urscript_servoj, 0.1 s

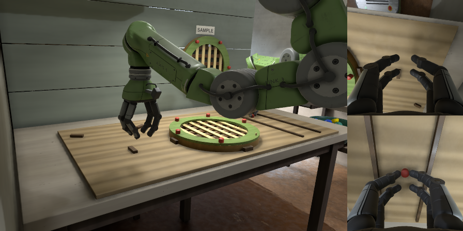R joints 24 48 16 28 143 112 29, 628 -444 30, 0 0 -100, 0 100 0, 17, tips 18 -16 147, 18 17 147, -18 17 146, -18 -17 146. L joints 15 -28 89 56 113 157 8, 446 294 113, 0 0 -100, 0 100 0, 24, tips 19 20 146, 18 -20 147, -18 -20 146, -18 20 147. Torso joints 675. Base. Camera -186 650 350, 77 -58 -25, -59 -80 3
servoj([0.4245, 0.8462, 0.2758, 0.4829, 2.5027, 1.9592, 0.5057]) # right
rq_move(222) # right
set_thumb([0.018, -0.016, 0.147]) # right
set_index([0.018, 0.017, 0.147]) # right
set_middle([-0.018, 0.017, 0.146]) # right
set_ring([-0.018, -0.017, 0.146]) # right
servoj([0.2617, -0.4893, 1.5478, 0.9721, 1.9647, 2.7336, 0.1310]) # left
rq_move(206) # left
set_thumb([0.019, 0.020, 0.146]) # left
set_index([0.018, -0.020, 0.147]) # left
set_middle([-0.018, -0.020, 0.146]) # left
set_ring([-0.018, 0.020, 0.147]) # left
set_torso([0.675])
set_base([0.000, 0.000, 0.0000])

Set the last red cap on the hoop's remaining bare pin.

rq_move(232) # right
set_thumb([0.018, -0.014, 0.147]) # right
set_index([0.018, 0.015, 0.147]) # right
set_middle([-0.018, 0.013, 0.146]) # right
set_ring([-0.018, -0.013, 0.146]) # right
set_index([0.018, -0.021, 0.147]) # left
set_middle([-0.018, -0.019, 0.146]) # left
set_base([0.000, 0.000, -0.0002])
